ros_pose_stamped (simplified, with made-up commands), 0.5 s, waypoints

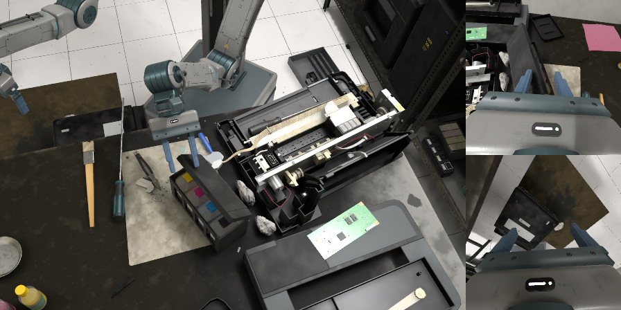R 724 -240 58, 0 0 -100, 0 -100 0, 110. L 698 348 183, 54 58 -61, 73 -68 -1, 46. Camera 1113 677 1126, -45 -22 -86, -49 87 4
right_pose: {position: {x: 0.7241, y: -0.2402, z: 0.0577}, orientation: {x: 1.000, y: 0.000, z: -0.001, w: 0.001}}
right_gripper: {position: 0.1100}
left_pose: {position: {x: 0.6985, y: 0.3484, z: 0.1833}, orientation: {x: -0.825, y: -0.355, z: -0.403, w: 0.177}}
left_gripper: {position: 0.0460}

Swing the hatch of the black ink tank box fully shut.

right_pose: {position: {x: 0.7239, y: -0.2402, z: 0.0578}, orientation: {x: 1.000, y: 0.000, z: -0.001, w: 0.000}}
left_pose: {position: {x: 0.7352, y: 0.3418, z: 0.1341}, orientation: {x: -0.825, y: -0.354, z: -0.404, w: 0.175}}
